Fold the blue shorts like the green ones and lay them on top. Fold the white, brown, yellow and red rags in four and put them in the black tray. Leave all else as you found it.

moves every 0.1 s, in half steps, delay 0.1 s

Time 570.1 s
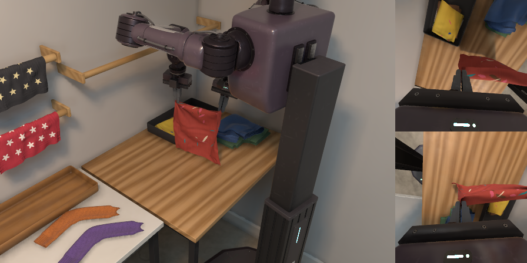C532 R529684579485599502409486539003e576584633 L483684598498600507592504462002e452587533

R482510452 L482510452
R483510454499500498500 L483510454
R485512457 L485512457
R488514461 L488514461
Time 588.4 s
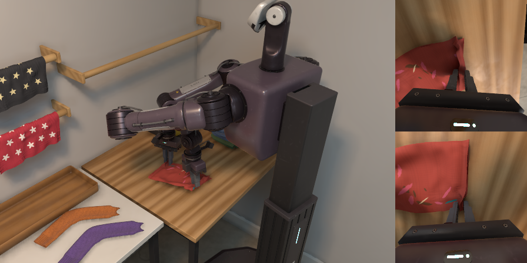C532 R474750579501600494411504545013e539650599 L504749542510599494552489415016e443653504

R506506499500500500494 L503498498
L502500496501500502495
L502500496
L503500498500500500500e497492502
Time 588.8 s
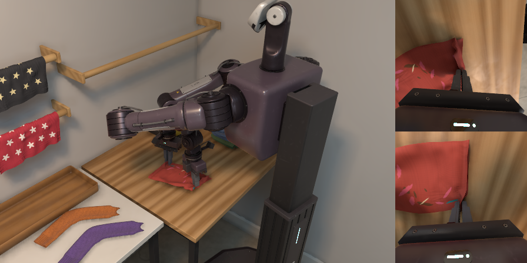C532 R474750579501600494411503545006e539650600 L505749541510599494551490415002e443653504

L503500498e497492502
L504500495e499500498
hold
hold
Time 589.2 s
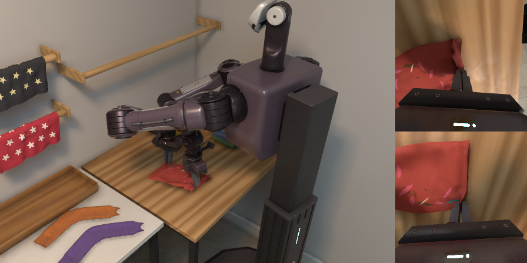C532 R474750579501600494411503545006e539650600 L505749540510599494551490415002e443652504

hold
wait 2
L504496500501496502500
L508492498504490502500
R504504500498500501500 L511488498504486502500
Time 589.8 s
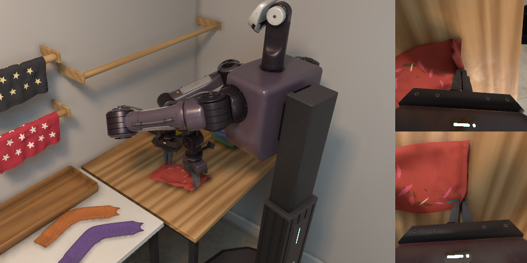C532 R474750579501600494411503545006e539650600 L505748540509599495553491416002e443653504

L512486497505480504500
L514486496506478506500
L514488496506478506500
L512492497505478504500
